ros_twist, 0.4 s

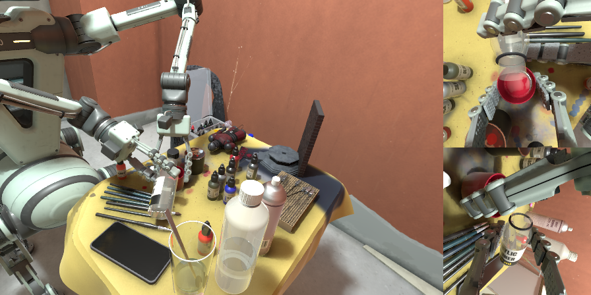R 569 142 76, 83 31 -47, 46 11 88, 49. L 532 191 34, 29 -30 -91, -71 -71 0, 62. Camera 933 -146 461, -50 68 -53, 76 64 10

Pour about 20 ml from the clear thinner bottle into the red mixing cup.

right_twist: {linear: {x: -0.002, y: 0.001, z: -0.004}, angular: {x: -0.16, y: -0.13, z: 0.00}}
right_gripper: {position: 0.039}
left_twist: {linear: {x: 0.000, y: 0.000, z: 0.000}, angular: {x: 0.00, y: 0.00, z: 0.00}}
left_gripper: {position: 0.056}
